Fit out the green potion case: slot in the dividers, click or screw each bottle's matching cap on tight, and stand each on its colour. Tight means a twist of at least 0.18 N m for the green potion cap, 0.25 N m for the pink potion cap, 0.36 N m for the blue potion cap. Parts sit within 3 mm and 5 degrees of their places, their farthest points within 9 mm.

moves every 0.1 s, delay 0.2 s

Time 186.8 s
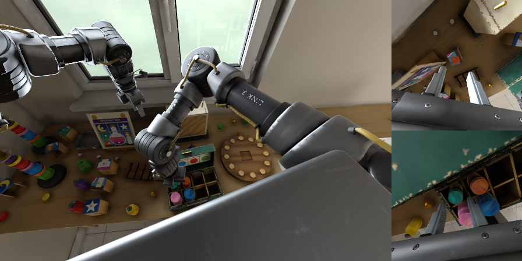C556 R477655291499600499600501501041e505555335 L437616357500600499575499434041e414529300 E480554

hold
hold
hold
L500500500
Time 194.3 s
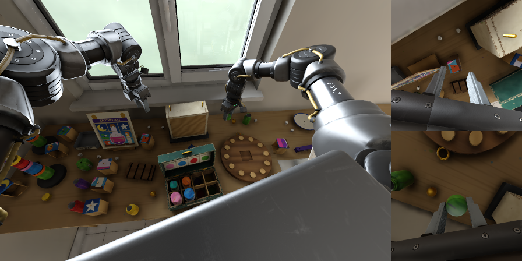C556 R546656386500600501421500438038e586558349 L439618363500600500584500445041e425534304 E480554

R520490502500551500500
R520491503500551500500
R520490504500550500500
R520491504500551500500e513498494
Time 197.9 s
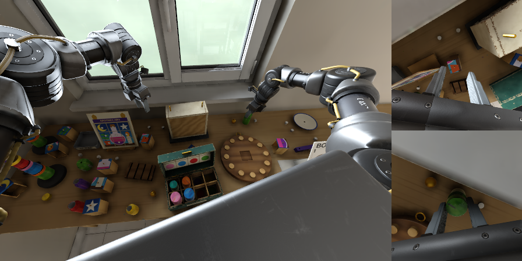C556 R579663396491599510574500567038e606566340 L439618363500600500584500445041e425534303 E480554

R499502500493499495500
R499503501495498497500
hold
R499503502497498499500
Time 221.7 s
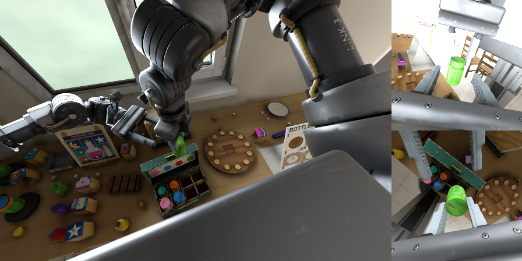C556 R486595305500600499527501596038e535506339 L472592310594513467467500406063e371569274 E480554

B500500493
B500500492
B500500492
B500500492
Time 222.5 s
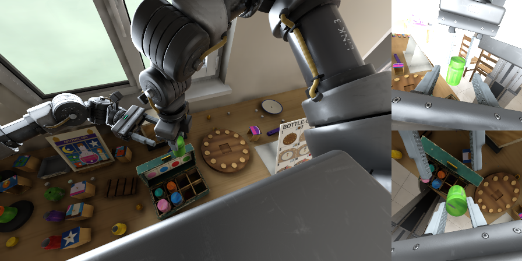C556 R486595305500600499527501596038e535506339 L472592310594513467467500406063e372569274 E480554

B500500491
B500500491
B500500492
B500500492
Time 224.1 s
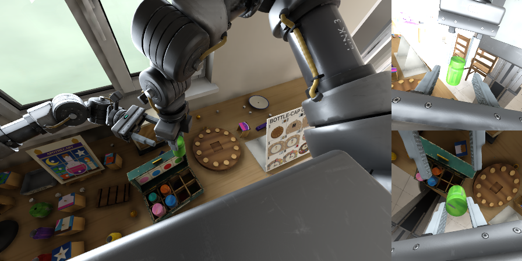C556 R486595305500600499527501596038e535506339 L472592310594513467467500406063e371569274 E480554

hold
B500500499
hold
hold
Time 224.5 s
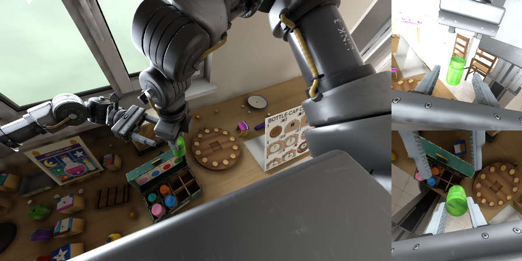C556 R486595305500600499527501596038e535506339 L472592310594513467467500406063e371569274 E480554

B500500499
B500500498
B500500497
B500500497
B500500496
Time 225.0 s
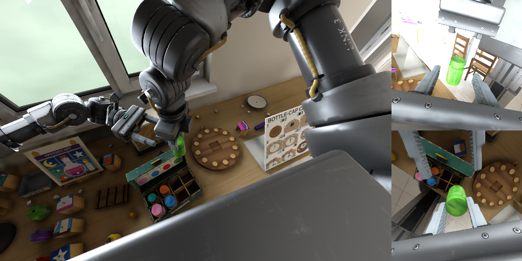C556 R486595305500600499527501596038e535506339 L472592310594513467467500406063e371569274 E480554

B500500496
B500500495
B500500495
B500500494
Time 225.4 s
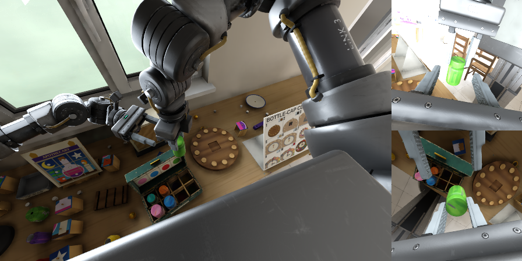C556 R486595305500600499527501596038e535506339 L472592310594513467467500406063e371569274 E480554

B500500493
B500500492
B500500492
B500500492
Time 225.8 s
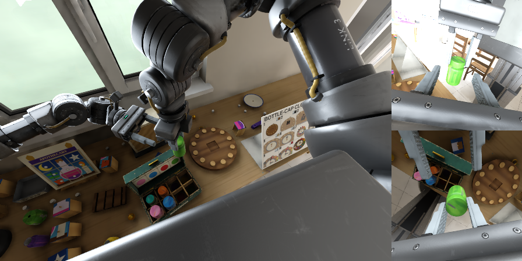C556 R486595305500600499527501596038e535506339 L472592310594513467467500406063e371569274 E480554

B500500492
B500500492
B500500492
B500500491
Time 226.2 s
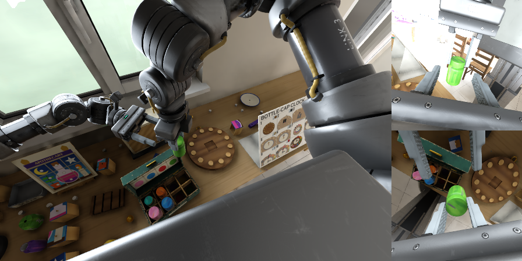C556 R486595305500600499527501596038e535506339 L472592310594513467467500406063e371569274 E480554

B500500491
B500500491
B500500491
B500500491
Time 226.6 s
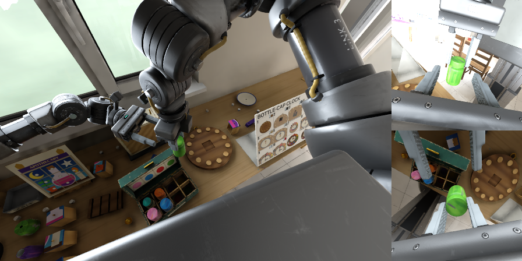C556 R486595305500600499527501596038e535506339 L472592310594513467467500406063e371569274 E480554

B500500492
B500500492
B500500492
B500500492
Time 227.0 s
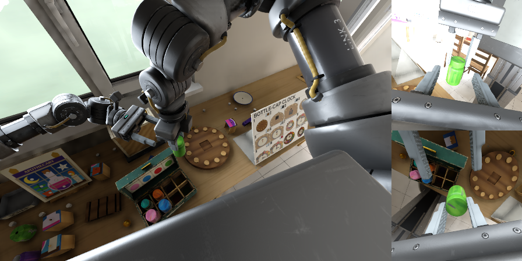C556 R486595305500600499527501596038e535506339 L472592310594513467467500406063e371569274 E480554

B500500492
B500500493
B500500494
B500500494
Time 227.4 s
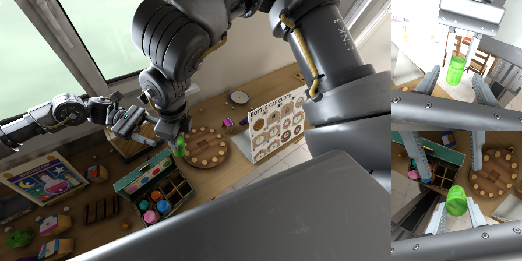C556 R486595305500600499527501596038e535506339 L472592310594513467467500406063e371569274 E480554

B500500494
B500500495
B500500496
B500500496
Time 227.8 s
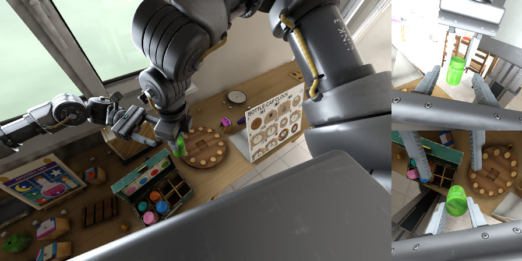C556 R486595305500600499527501596038e535506339 L472592310594513467467500406063e371569274 E480554

hold
B500500498
hold
hold
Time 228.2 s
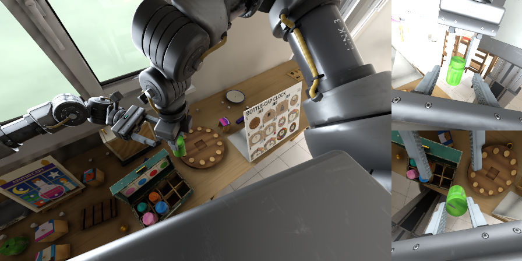C556 R486595305500600499527501596038e535506339 L472592310594513467467500406063e371569274 E480554

hold
B500500499
hold
B500500498
B500500497
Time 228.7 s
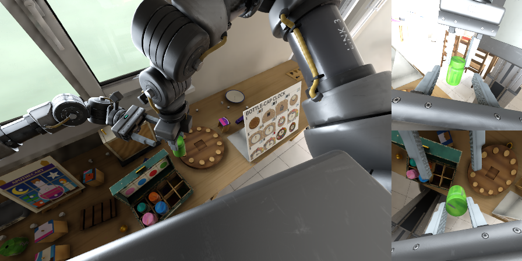C556 R486595305500600499527501596038e535506339 L472592310594513467467500406063e371569274 E480554

B500500496
B500500495
B500500495
B500500494
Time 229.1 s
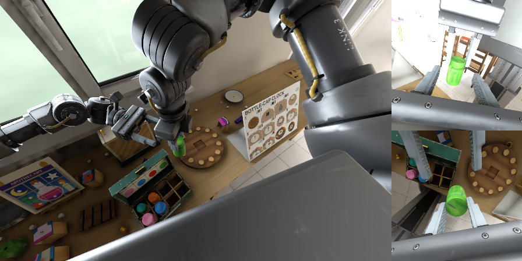C556 R486595305500600499527501596038e535506339 L472592310594513467467500406063e371569274 E480554

B500500494
B500500493
B500500493
B500500493
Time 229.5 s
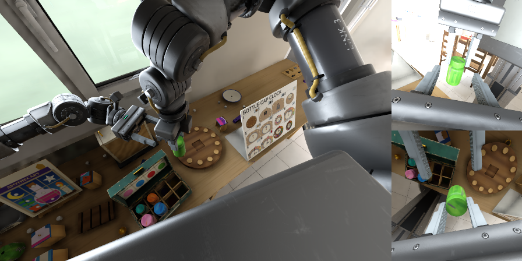C556 R486595305500600499527501596038e535506339 L472592310594513467467500406063e371569274 E480554

B500500492
B500500492
B500500491
B500500491
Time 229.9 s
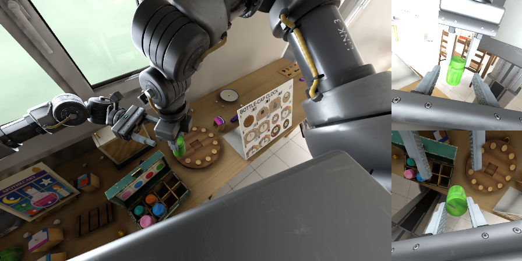C556 R486595305500600499527501596038e535506339 L472592310594513467467500406063e371569274 E480554

B500500491
B500500492
B500500491
B500500491
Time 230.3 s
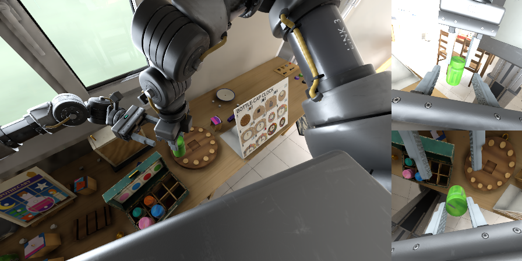C556 R486595305500600499527501596038e535506339 L472592310594513467467500406063e371569274 E480554

B500500491
B500500492
B500500492
B500500492
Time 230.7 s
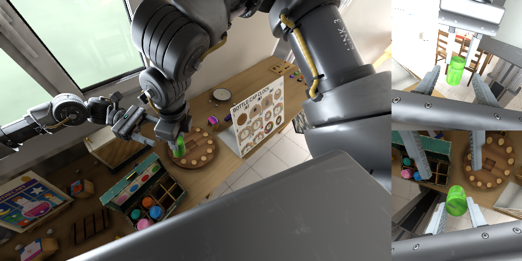C556 R486595305500600499527501596038e535506339 L472592310594513467467500406063e371569274 E480554

B500500492
B500500492
B500500493
B500500494
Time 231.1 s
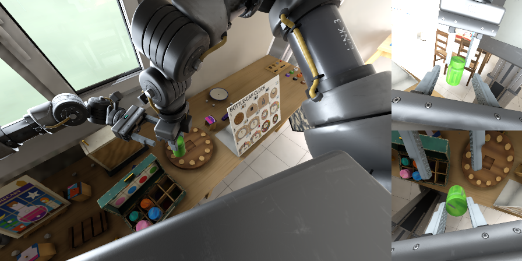C556 R486595305500600499527501596038e535506339 L472592310594513467467500406063e371569274 E480554

B500500494
B500500494
B500500495
B500500496
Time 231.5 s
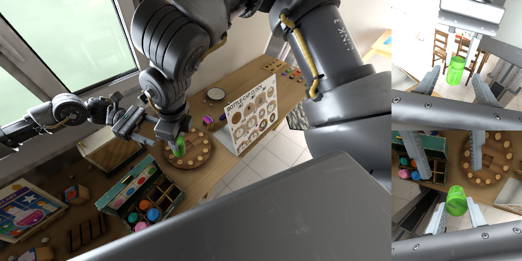C556 R486595305500600499527501596038e535506339 L472592310594513467467500406063e371569274 E480554

B500500496
hold
B500500498
hold
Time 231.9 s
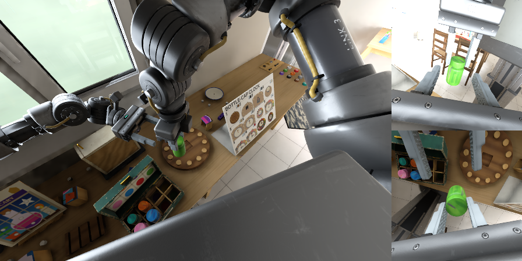C556 R486595305500600499527501596038e535506339 L472592310594513467467500406063e371569274 E480554

hold
B500500499
hold
B500500499
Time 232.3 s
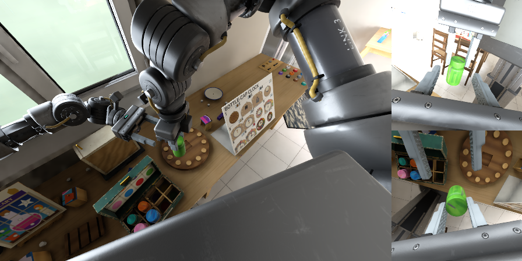C556 R486595305500600499527501596038e535506339 L472592310594513467467500406063e371569274 E480554

B500500498
B500500497
B500500496
B500500496
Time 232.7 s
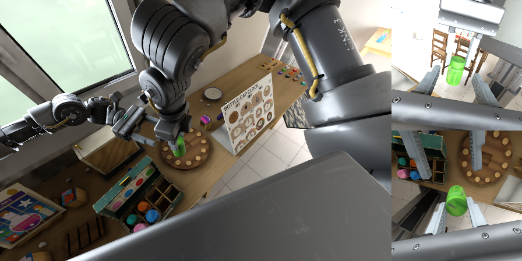C556 R486595305500600499527501596038e535506339 L472592310594513467467500406063e371569274 E480554

B500500495
B500500494
B500500494
B500500494
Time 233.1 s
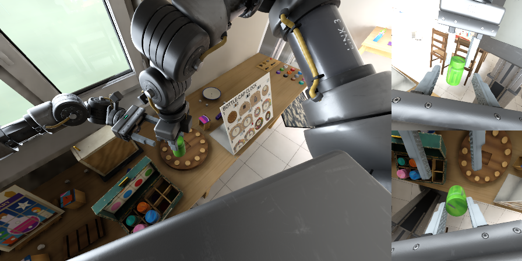C556 R486595305500600499527501596038e535506339 L472592310594513467467500406063e371569274 E480554

B500500493
B500500492
B500500492
B500500492
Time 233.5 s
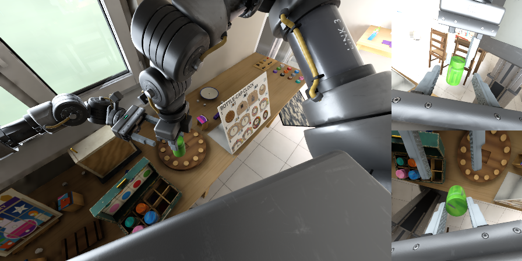C556 R486595305500600499527501596038e535506339 L472592310594513467467500406063e371569274 E480554

B500500492
B500500491
B500500491
B500500491
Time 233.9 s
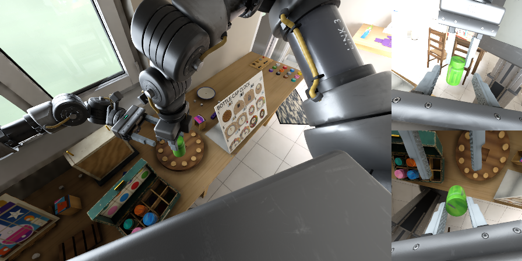C556 R486595305500600499527501596038e535506339 L472592310594513467467500406063e371569274 E480554

B500500491
B500500491
B500500491
B500500492
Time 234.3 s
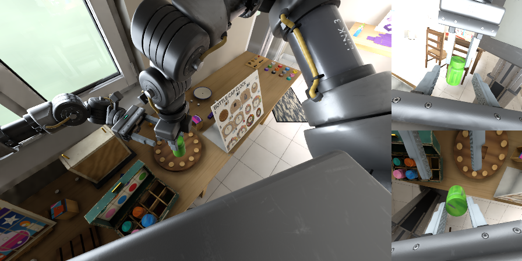C556 R486595305500600499527501596038e535506339 L472592310594513467467500406063e371569274 E480554

B500500492
B500500492
B500500492
B500500492
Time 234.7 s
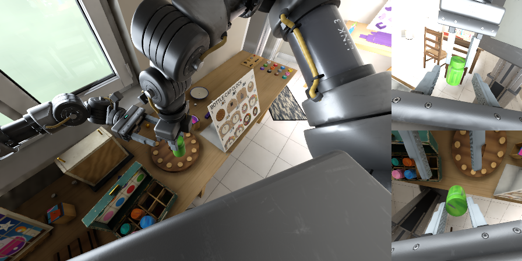C556 R486595305500600499527501596038e535506339 L472592310594513467467500406063e371569274 E480554

B500500493
B500500493
B500500494
B500500495
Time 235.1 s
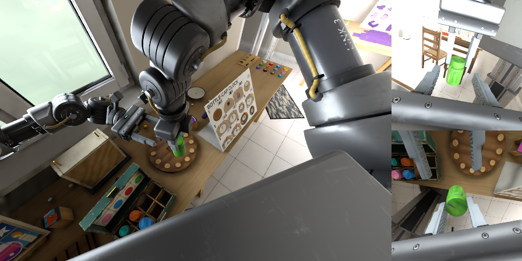C556 R486595305500600499527501596038e535506339 L472592310594513467467500406063e371569274 E480554

B500500495
B500500495
B500500496
B500500497
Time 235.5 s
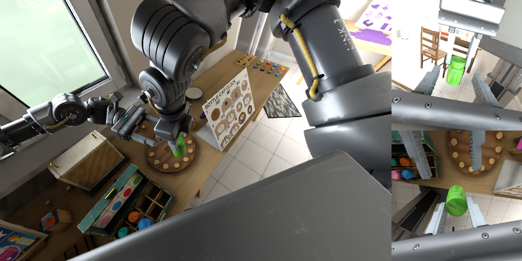C556 R486595305500600499527501596038e535506339 L472592310594513467467500406063e371569274 E480554

hold
B500500499
hold
hold
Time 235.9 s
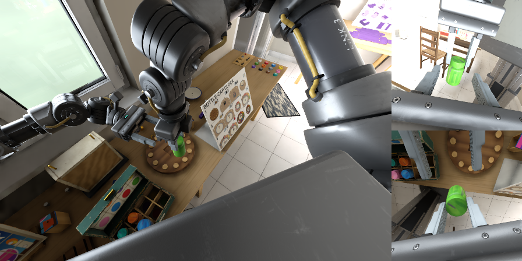C556 R486595305500600499527501596038e535506339 L472592310594513467467500406063e371569274 E480554

B500500499
hold
B500500498
B500500497
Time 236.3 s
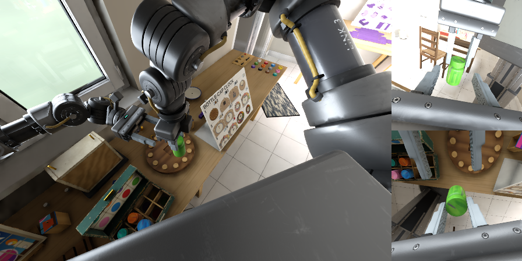C556 R486595305500600499527501596038e535506339 L472592310594513467467500406063e371569274 E480554

B500500496
B500500496
B500500495
B500500494
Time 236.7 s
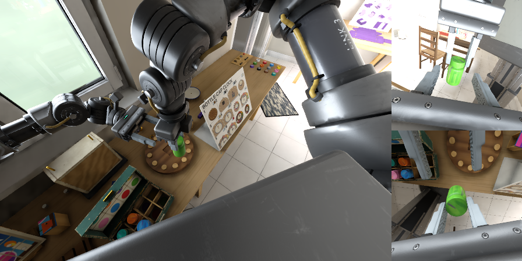C556 R486595305500600499527501596038e535506339 L472592310594513467467500406063e371569274 E480554

B500500494
B500500494
B500500493
B500500492
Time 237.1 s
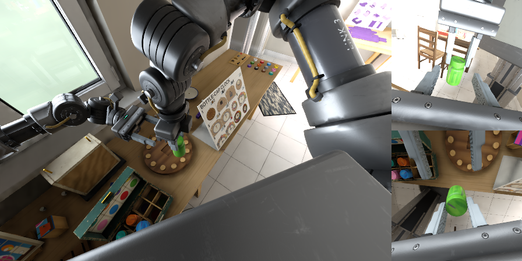C556 R486595305500600499527501596038e534506339 L472592310594513467467500406063e371569274 E480554

B500500492
B500500492
B500500492
B500500492
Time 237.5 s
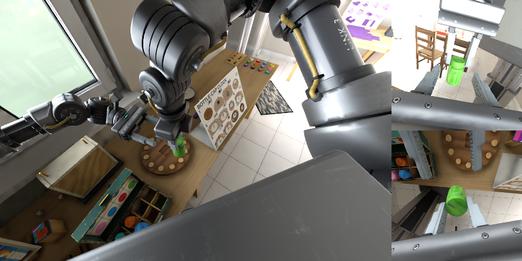C556 R486595305500600499527501596038e535506339 L472592310594513467467500406063e371569274 E480554

B500500491
B500500491
B500500491
B500500491
